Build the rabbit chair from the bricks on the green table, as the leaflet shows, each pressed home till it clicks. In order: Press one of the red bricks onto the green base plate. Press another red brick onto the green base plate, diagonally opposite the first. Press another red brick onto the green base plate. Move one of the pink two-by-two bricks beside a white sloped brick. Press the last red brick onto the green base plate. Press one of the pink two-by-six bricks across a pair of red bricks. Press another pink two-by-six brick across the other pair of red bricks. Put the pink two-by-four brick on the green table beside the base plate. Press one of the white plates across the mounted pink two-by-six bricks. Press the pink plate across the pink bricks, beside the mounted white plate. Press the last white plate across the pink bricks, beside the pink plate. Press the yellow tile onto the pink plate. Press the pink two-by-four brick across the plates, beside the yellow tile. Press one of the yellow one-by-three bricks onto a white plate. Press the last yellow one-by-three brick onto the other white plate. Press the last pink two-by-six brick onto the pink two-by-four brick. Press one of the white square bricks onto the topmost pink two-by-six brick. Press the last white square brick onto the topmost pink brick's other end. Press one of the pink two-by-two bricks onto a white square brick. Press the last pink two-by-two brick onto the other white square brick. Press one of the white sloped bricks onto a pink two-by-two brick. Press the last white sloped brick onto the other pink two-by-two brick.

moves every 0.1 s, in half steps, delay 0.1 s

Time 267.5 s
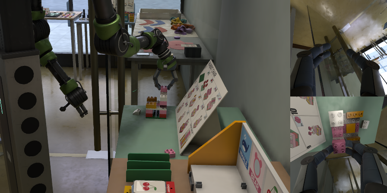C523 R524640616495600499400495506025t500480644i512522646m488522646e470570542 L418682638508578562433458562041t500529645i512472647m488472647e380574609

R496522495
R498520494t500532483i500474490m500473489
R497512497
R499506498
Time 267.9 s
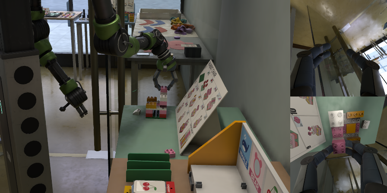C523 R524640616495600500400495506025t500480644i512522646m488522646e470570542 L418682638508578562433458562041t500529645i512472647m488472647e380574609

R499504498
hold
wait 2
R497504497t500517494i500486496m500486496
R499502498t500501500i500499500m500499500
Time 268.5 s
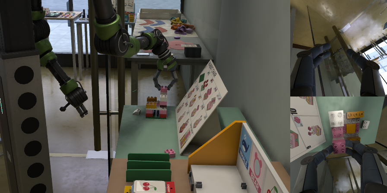C523 R524640616495600500400495506027t500479644i512523646m488523646e470570542 L418682638508578562433458562041t500529645i512472647m488472647e380574609

R499500498t500499500i500501500m500501500
Rt500497500i500502500m500502500
Ri500502500m500502500
R499496498
R497482497500502500500
R498468491
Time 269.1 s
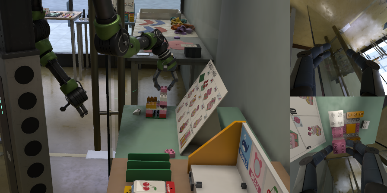C523 R524640616495600499400495506032t500477644i512526646m488525646e470570541 L418682638508578562433458562041t500529645i512472647m488472647e380574609

R497458476500508500500t500499500
R499460450499516498500t500497501i500502500m500502500
R498474413499530496500t500496501
R499492381499542493500t500496501
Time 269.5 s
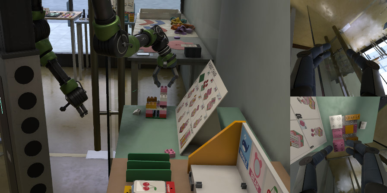C523 R524634612495600500401495511034t500475644i512526646m488526646e468572537 L418682638508578562433458562041t500529645i512472647m488472647e380574609

R499512357498550494500t500497501m500501500
R500524346499554496500
R500534343499556496500
R500540343497556497500t500499500
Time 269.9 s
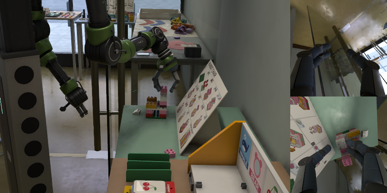C523 R524635593498600500406498533039t500472646i512528646m488527647e463574526 L418682638508578562433458562041t500529645i512472647m488472647e380574609

R501544344497556497500
R501546344497554497500
R501548344497554497500
R500550346497554500500
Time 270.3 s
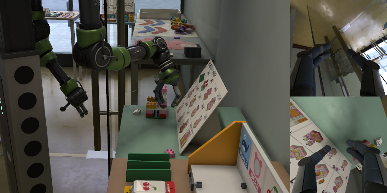C523 R525643565499600500423499564039t500471646i512528646m488527647e453575512 L418682638508578562433458562041t500529645i512472647m488472647e380574609

R500550346497554500500
R500550346497552500500
R500550348499552498500
R499550354499548498500
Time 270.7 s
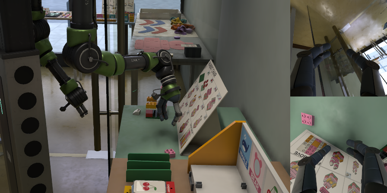C523 R525650543499600500442500581040t500471646i512528646m488528647e448575508 L418682638508578562433458562041t500529645i512472647m488472647e380574609

R498548371500544497500
R498544392500534497500
R498538425499524498500
R497532454499514498500
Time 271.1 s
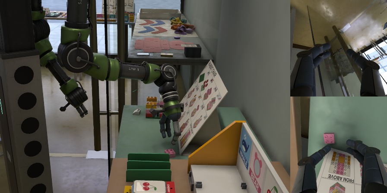C523 R525659520500600501466499594040t500471646i512528646m488528647e442574510 L418682638508578562433458562041t500529645i512472647m488472647e380574609

R499522477
hold
hold
hold
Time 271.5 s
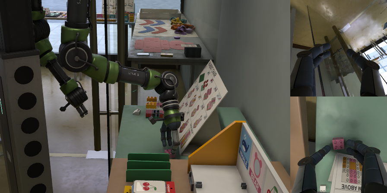C523 R525662516500600500470500595040t500471646i512528646m488528647e443574511 L418682638508578562433458562041t500529645i512472647m488472647e380574609

hold
R500508500
R500518500
R500524500
R500522500
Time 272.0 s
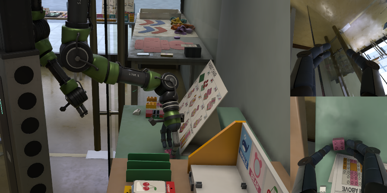C523 R525665516500600500470500595040t500471646i512528646m488528647e444574511 L418682638508578562433458562041t500529645i512472647m488472647e380574609

R500516500
hold
hold
R497502500
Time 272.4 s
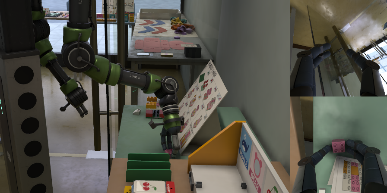C523 R525667516500600500470500595040t500471646i512528646m488528647e445574511 L418682638508578562433458562041t500529645i512472647m488472647e380574609

Rt500504500i500496500m500496500
Rt500505500i500495500m500495500
Rt500505500
Rt500505500i500495500m500495500
Rt500505500i500495500m500495500
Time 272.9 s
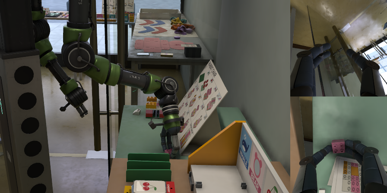C523 R525667516500600500470500595031t500475646i512524646m488524646e445574511 L418682638508578562433458562041t500529645i512472647m488472647e380574609

Rt500501500i500499500m500499500
Rt500513495i500491497m500491497
Rt500526488i500481493m500481493
Rt500534481i500473488m500473488
Rt500532483m500473488
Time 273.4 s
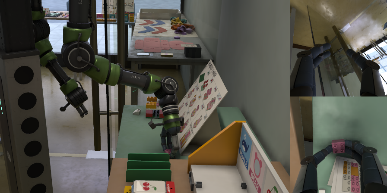C523 R525667516500600500470500595026t500479644i512522646m488522646e445574511 L418682638508578562433458562041t500529645i512472647m488472647e380574609

Ri500472488m500472488
hold
hold
R500484500
R500470503500498500500
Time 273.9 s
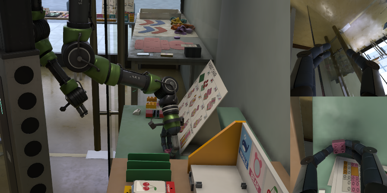C523 R525667516500600500470500595025t500480644i512522646m488522646e444574511 L418682638508578562433458562041t500529645i512472647m488472647e380574609

R499454517498494501500
R500448537498486501500
R501446571498474501500
R501446603498462501500
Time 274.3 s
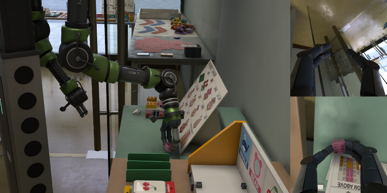C523 R525659520500600499464501593025t500480644i512522646m488522646e443574510 L418682638508578562433458562041t500529645i512472647m488472647e380574609

R499444632498450501500
R498444649498442501500
R494446657501436502500
R494446660504434502500
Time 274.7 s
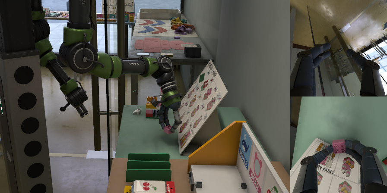C523 R525651539500600498442502582025t500480644i512522646m488522646e445574508 L418682638508578562433458562041t500529645i512472647m488472647e380574609

R491448660504432502500
R493446661504432502500t500530485m500471487
R493448661504430502500
R493450661504430505500
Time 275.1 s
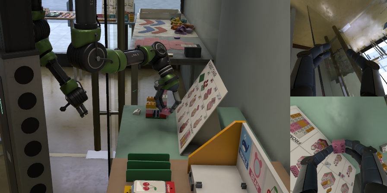C523 R524643565500600498416501555025t500480644i512522646m488522646e452575511 L418682638508578562433458562041t500529645i512472647m488472647e380574609

R493454653504434505500
R494460641504440505500
R493472616504450505500
R493484592504460505500
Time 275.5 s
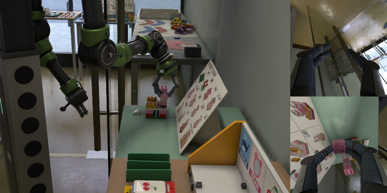C523 R524636589498600499402498522025t500480644i512522646m488522646e459575520 L418682638508578562433458562041t500529645i512472647m488472647e380574609

R495502558503474503500
R497514532
R499516511503494500500
hold
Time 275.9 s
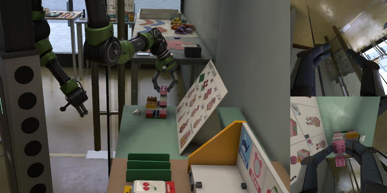C523 R523636599496600500400496507025t500480644i512522646m488522646e463574526 L418682638508578562433458562041t500529645i512472647m488472647e380574609

hold
R499500498
R499500498500500500500t500529486i500471487
hold
R499500498498500501500
R500502500498500504500
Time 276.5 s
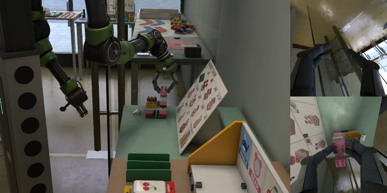C523 R523637599496600500400496506025t500480644i512522646m488522646e463574527 L418682638508578562433458562041t500529645i512472647m488472647e380574609

R500506500
R502508499
R500508497
R500506500
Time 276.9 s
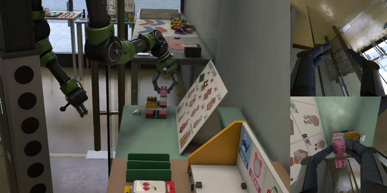C523 R523638600494600500400494506025t500480644i512522646m488522646e464574527 L418682638508578562433458562041t500529645i512472647m488472647e380574609

R500504500
hold
R501502502
hold
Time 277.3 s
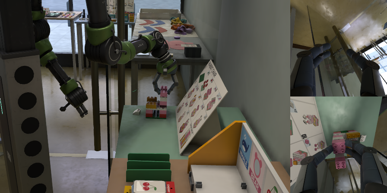C523 R523639600494600500400494507025t500480644i512522646m488522646e464574528 L418682638508578562433458562041t500529645i512472647m488472647e380574609

R500506500
R497514497
R496520495
R495524494
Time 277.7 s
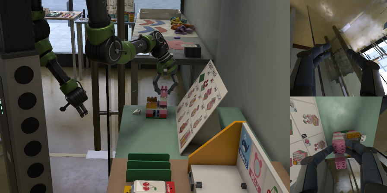C523 R523640600494600500400494507025t500480644i512522646m488522646e464574528 L418682638508578562433458562041t500529645i512472647m488472647e380574609

R495524494
hold
R496516495t500532483i500473489m500473489
R497508497
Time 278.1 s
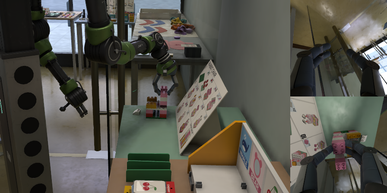C523 R523640600495600500400495506025t500479644i512521646m488521646e464574528 L418682638508578562433458562041t500529645i512472647m488472647e380574609

R497504497
R497504497
hold
hold
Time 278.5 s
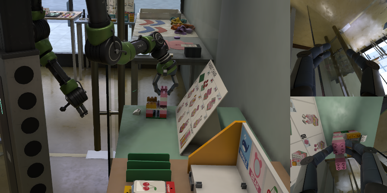C523 R523640600494600500400494507025t500480644i512522646m488521646e464574528 L418682638508578562433458562041t500529645i512472647m488472647e380574609

R497502497t500524489i500479492m500479492
Rt500509497i500493498m500493498
R497500497t500499500i500501500m500501500
Rt500498500i500502500m500502500
Rt500498500i500502500m500502500
R497496497
R497482497500502500500i500501500m500501500
R496464498500504500500t500498500i500502500m500502500
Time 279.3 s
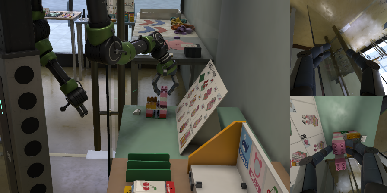C523 R523640599494600500400494507031t500476644i512524646m488524646e464574528 L418682638508578562433458562041t500529645i512472647m488472647e380574609

R487448501500516500500
R474444501499532498500i500502500m500502500
R457454506500554500500t500498501i500502500m500502500
R444474512500570500500t500497501
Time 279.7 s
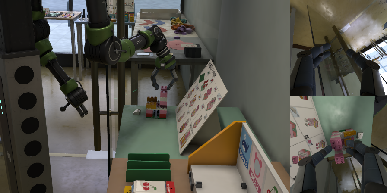C523 R520632600495600500402495521035t500474644i512527646m488527646e463574528 L418682638508578562433458562041t500529645i512472647m488472647e380574609

R436502521501580504500
R433526530499584508500t500498501m500501500
R437550537499586511500
R438568541499586511500
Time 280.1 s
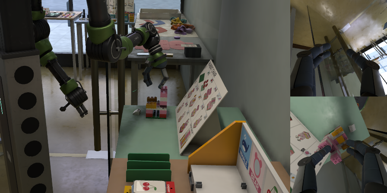C523 R511633603493600503418492556039t500472645i512527646m488528646e464573532 L418682638508578562433458562041t500529645i512472647m488472647e380574609

R442580543498586510500
R445584543495586507500
R447584536494586502500
R450580528493584498500
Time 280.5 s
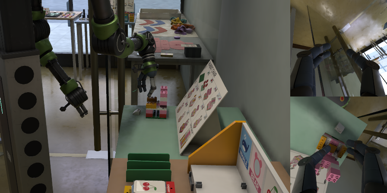C523 R502646611490599506453490588039t500471646i512527646m488528646e467570543 L418682638508578562433458562041t500529645i512472647m488472647e380574609

R455570510490584495500
R463558495489582491500
R470542478489576491500
R479530470489564491500
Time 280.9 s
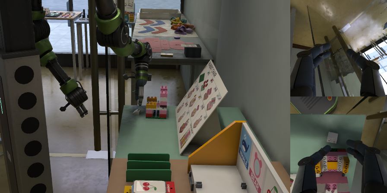C523 R494658612497600504502496600039t500471646i512527646m488528646e470565554 L418682638508578562433458562041t500529645i512472647m488472647e380574609

R486524472492546494500
R493522480495528497500
R496516490
hold
